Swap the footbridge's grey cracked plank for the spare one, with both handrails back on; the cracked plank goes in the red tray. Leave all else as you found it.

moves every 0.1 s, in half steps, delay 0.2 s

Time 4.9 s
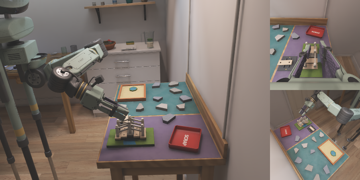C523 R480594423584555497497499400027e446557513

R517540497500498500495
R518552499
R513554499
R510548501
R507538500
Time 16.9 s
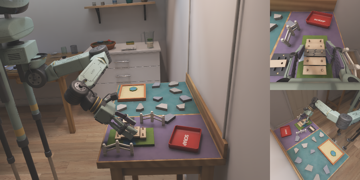C523 R487615427577564498498500400065e449566518

R511458498500502500500
R527456498500504500500
R559470492500508500500
R585486486500514500500
R598502485500514500500
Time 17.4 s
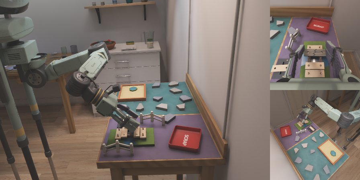C523 R493605426576564496495500400065e448563519

R599510486499514498500
R601516485499514498500
R598518485499514498500
R601522485499514498500
R595524487499514498500
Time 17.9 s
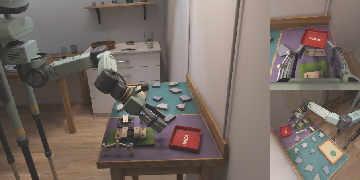C523 R520608422575565487483501402065e450569517

R577524488499514498500
R558522491499512498500
R531514493499508498500
hold
hold
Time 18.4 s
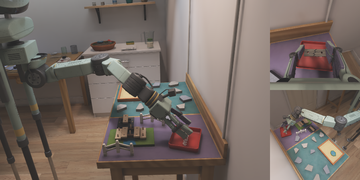C523 R539613420574564479473500404065e450576512

hold
R500526500
R500546500500500500510
R500538500500500500509
hold
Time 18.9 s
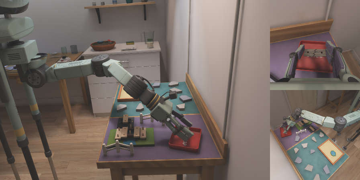C523 R538618420574564479472500404067e451578512

hold
R500494500500500500506
R500474500
R495450503
R471438518499494503500
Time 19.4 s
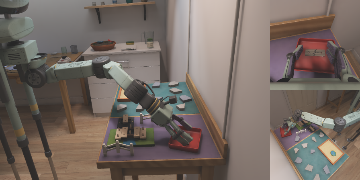C523 R538618420574564479472500404078e451578512

R446438535499490503500
R423454547501488502500e493448558
R414474555501488502500e492456564
R409488558502488503500
R407496559500488504500
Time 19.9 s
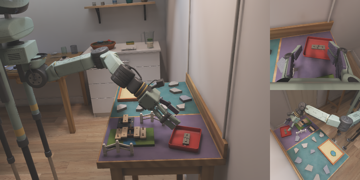C523 R523604429575565484480500402080e449567525

R407502559500488504500
R409506558502490503500
R407510559502490503500
R407514559500488504500
R409518558500486504500
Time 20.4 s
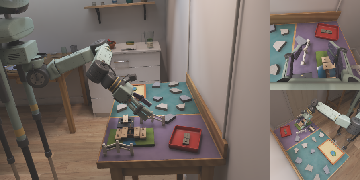C523 R498604445574566492489500401080e446561540

R414522555502486503500
R428526544502486503500
R447526532500488504500
R473518517
hold
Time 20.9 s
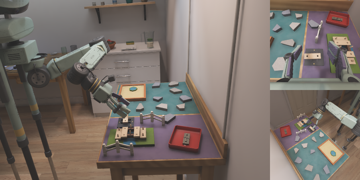C523 R478610458573568500500499400080e444560547

hold
R500500500
R501504502500498500496
R507520500
R514538501
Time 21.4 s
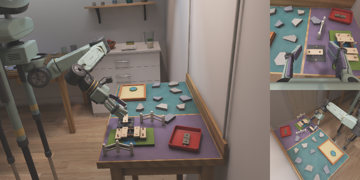C523 R477611459573568501502500400079e444560547

R513544502
R504536500502500499500
R500520500
R500506500500500500500
hold
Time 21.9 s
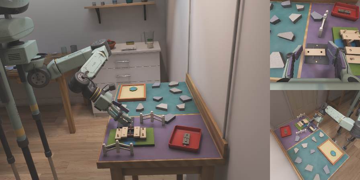C523 R479620459573568502502501400076e446564546

R498500501500500500479
hold
R500500500
hold
hold
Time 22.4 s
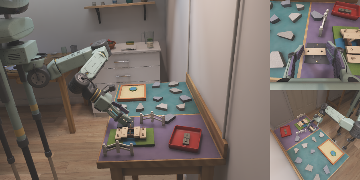C523 R479620459573568502502500400066e446564546

hold
hold
hold
R501480495
R502460487
R507452465500502500500
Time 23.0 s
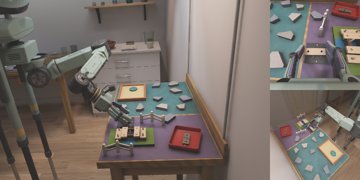C523 R479618458573568502502500400066e446564546

R513450441
R518456421500504500500
R518468414
R518482414499504498500
R517494417499504498500
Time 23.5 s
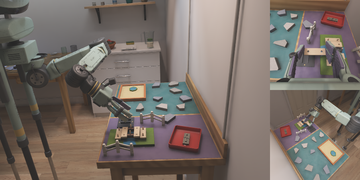C523 R483606442573569501500500400065e447560532

R514510435
R510522459500504500500
R505518481
hold
R500500500
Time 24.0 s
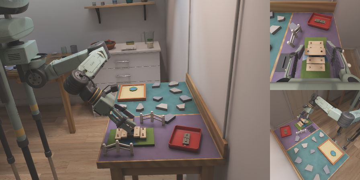C523 R486608427573568499498501400066e448562518

hold
hold
R500506500
R500512500499500498500
R500514500
R501516502
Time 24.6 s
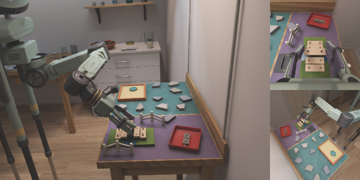C523 R486609427573568498498500400066e448563518

R500520500
R500524500
R500516500
hold
hold
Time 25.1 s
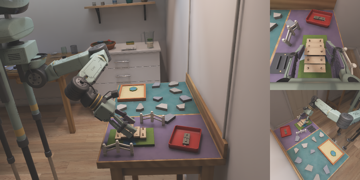C523 R486615427573568498498500400066e449565518

R502500499500500500512
hold
R500500500
hold
hold
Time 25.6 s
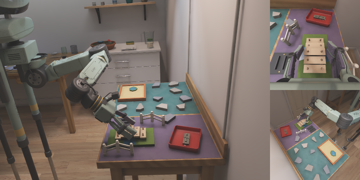C523 R486615427574568498497500400077e449565518

hold
R500488500
R500468500
R507456512499504498500
R520454530499510494500
R535464549498514489460
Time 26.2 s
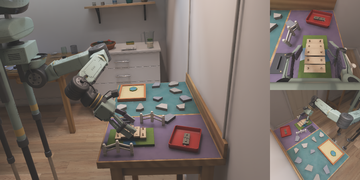C523 R486610427574568498497500400078e448562520

R545478566498518489460
R551490572498518489460e486496607
R551496576497518488460
R544500565497518488460
R531502547498516489467
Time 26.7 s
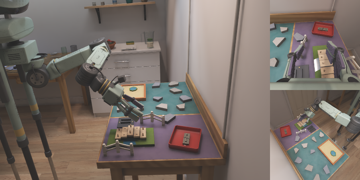C523 R497603443578560486483499402064e445560545

R518500526499512494500
hold
R502500503
hold
hold
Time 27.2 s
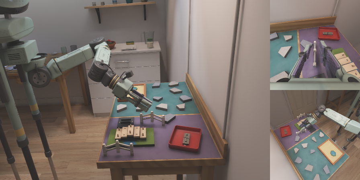C523 R503603452580555476472499404026e442563556

R508516498
R516534495502500499496
R517546494
R513548494
R508542498
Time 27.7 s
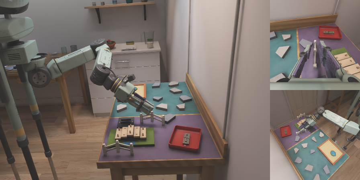C523 R506609452580555477472500404022e443566555

R504530500e503510498
R502516499
hold
R500500500
R501498502500500500478
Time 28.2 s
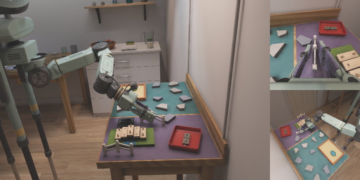C523 R507616451580555477472500404022e445570554

hold
R500500500
hold
hold
hold
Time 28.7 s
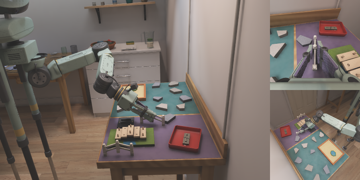C523 R507616451580555477472500404011e445570554

hold
hold
R495478496500498500500
R486456488500494500500
R461450467500486500500
R440456448500480500500
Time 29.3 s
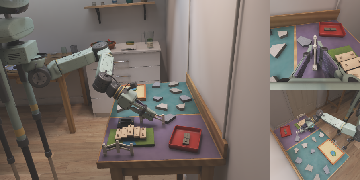C523 R506612450581555478474500403011e445567552

R425468435500476500500e515468397
R425480435500476500500
R437494447500478500500
R457504463500482500500
R477504481500490500500
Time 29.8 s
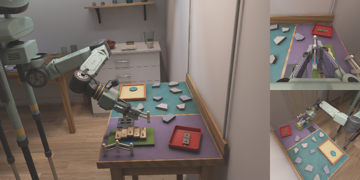C523 R488604435584555494494499400011e448561528

R491502494
hold
hold
R500504500
R501508502
R503512501
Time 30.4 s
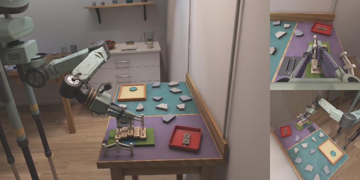C523 R485605432584555498498499400011e448562522

R502512499
R499514498
R500518500
R500512500
hold
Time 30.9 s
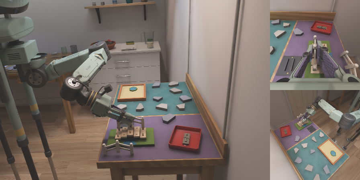C523 R485608432584555498498499400011e448563522

hold
R500500500501500502514
hold
hold
hold
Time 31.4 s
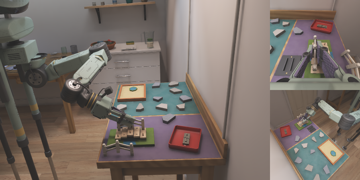C523 R485609433583555498498500400015e448564522

hold
hold
R496488500
R488468500
R481450495
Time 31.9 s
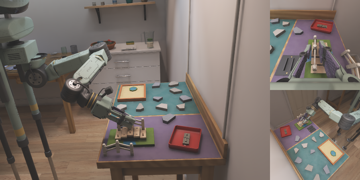C523 R485609433583555498498500400025e448563522

R475442485
R471456459
R466486429499500498500
R465512411
R466522406
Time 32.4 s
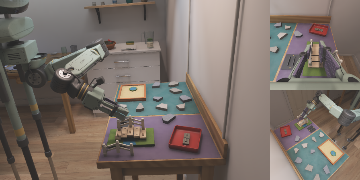C523 R478598424583555498498499400025e446558513

R472522416
R476520430
R485516456
hold
hold
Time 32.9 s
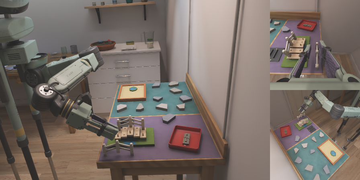C523 R470603404584555498498500400025e442563492

R501500502500502500500
hold
hold
R509516499
R516534500499502498497
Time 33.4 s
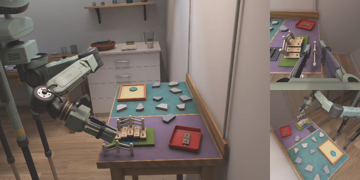C523 R470603403584555498497500400025e442563492

R516546500
R512550500
R509542499
R504530500
R503516501
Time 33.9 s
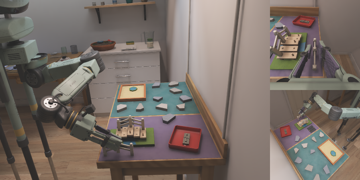C523 R474614403584554497497499400022e444569492

hold
hold
R500500500501500502479
hold
hold
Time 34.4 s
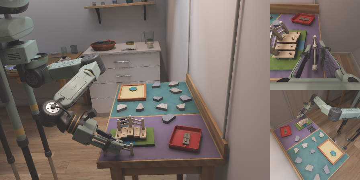C523 R474616403584554497497499400021e444570492

hold
hold
hold
hold
hold
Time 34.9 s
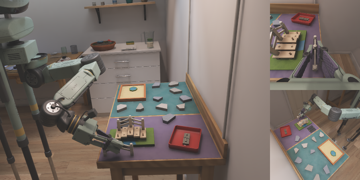C523 R474616403584555497497500400011e444570492

R502482503
R505464509
R515454528
R527454549
R536464563
R537476564500498500500
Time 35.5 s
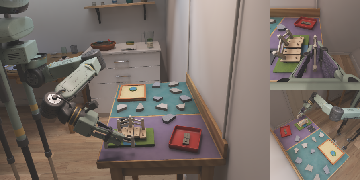C523 R478608409584555497496499400011e445565499

R533490555
R525500541
R512504523
hold
R500500500
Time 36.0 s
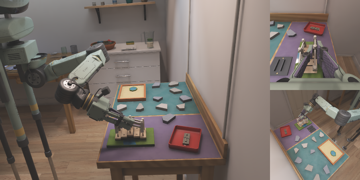C523 R485605422584555497497499400011e447562513

hold
hold
R500504500
R502510499
R502512499
R500512500
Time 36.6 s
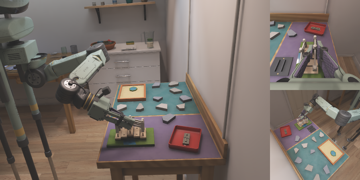C523 R485606422584555497497499400011e448563512

R498516501
R500518500
R502512499
hold
R500500500
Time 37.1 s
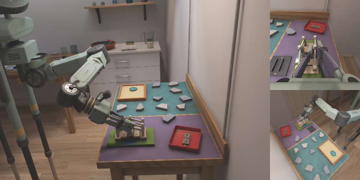C523 R485610422584555497497499400011e448565512

hold
R500500500500500500514
hold
hold
hold
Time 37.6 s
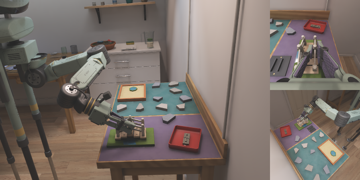C523 R485610422584555497497499400019e448565512

R498496501
R493482500
R488466500500500500539
R482450501e489468502
R479440504
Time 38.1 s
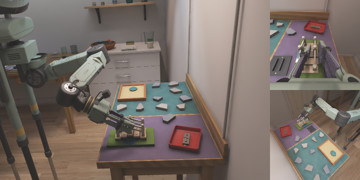C523 R484606422584555497497499400025e448563512

R467436508
R457442514
R458450516
R468464513
R483482506
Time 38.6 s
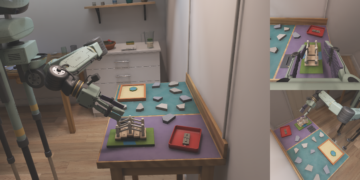C523 R474590425584555497497499400063e444554514

hold
R500500500
hold
hold
hold
